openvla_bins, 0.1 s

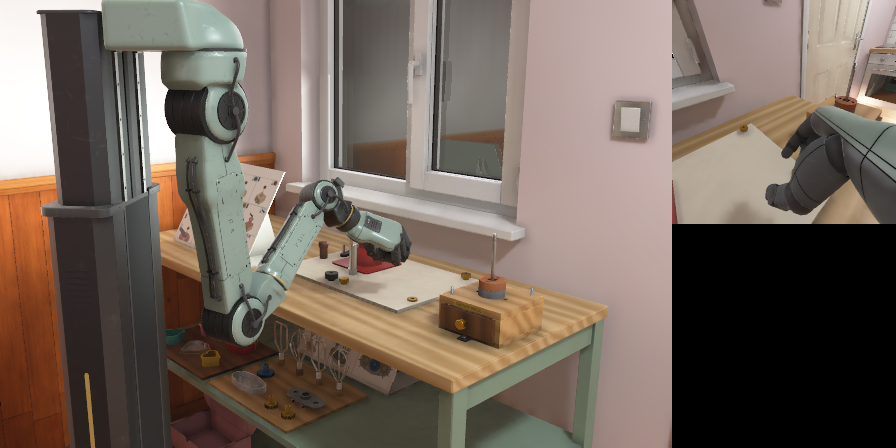R 130 78 1663, 20 64 74, 95 4 -29, 27, tips 20 24 149, 19 89 150, 8 52 90, -14 49 80. Base. Camera 573, 0 -97 -23

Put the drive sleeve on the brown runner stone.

119 127 144 128 128 128 60 128 128 128 128 128 128 128 128 128 128 128 128 128 128 128
